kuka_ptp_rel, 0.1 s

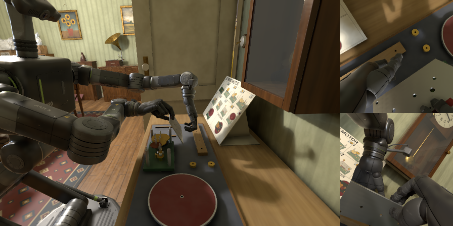R joints 77 10 -95 107 -17 -102 93, 550 41 161, 75 -5 -66, 66 -5 75, 0, tips 15 40 123, 26 51 126, 6 53 125, -10 43 56, -22 41 51. L joints 82 15 -61 48 85 -92 31, 588 75 107, -67 -31 -67, -74 22 64, 0, tips 65 -96 79, 23 -80 105, 5 -84 111, -14 -79 106, -32 -68 91. Torso joints 203. Base. Camera 568 -627 431, -3 94 -35, 100 2 -3

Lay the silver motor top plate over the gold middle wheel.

R: PTP_REL {A1 0.14, A2 0.30, A3 -0.50, A4 0.38, A5 -1.17, A6 0.18, A7 0.33}
L: PTP_REL {A1 0.41, A2 -1.94, A3 -0.59, A4 -1.96, A5 -0.50, A6 -0.53, A7 0.42}
